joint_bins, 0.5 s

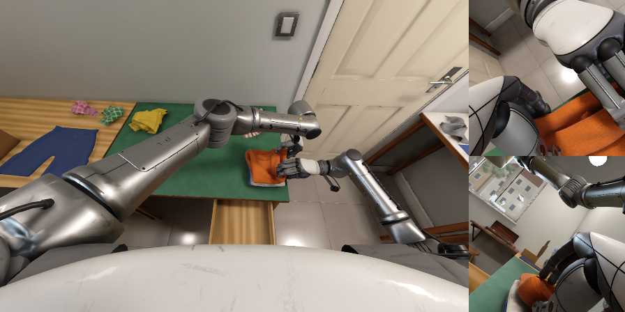R joints 2 42 -10 100 126 -74 -87, 436 -213 879, 2 74 -67, 2 67 74, 32, tips 15 26 134, 25 75 135, 7 75 135, -11 75 132. L joints 82 -10 -88 54 84 -68 -11, 553 -227 881, 1 52 -85, 2 85 52, 33, tips 14 -26 134, 25 -75 135, 6 -75 135, -11 -75 131. Torso joints 812. Base. Head 0 56. Camera 126 -4 1498, 56 0 -83, 0 -100 0

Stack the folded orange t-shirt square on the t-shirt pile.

128 128 128 128 128 128 127 81 128 128 128 128 128 128 128 128 128 128 128 128 128 128 128 128 128 128 128 79 128 128 128 128 128 128 128 128 128 128 128 128 128 128 128 128 128 128
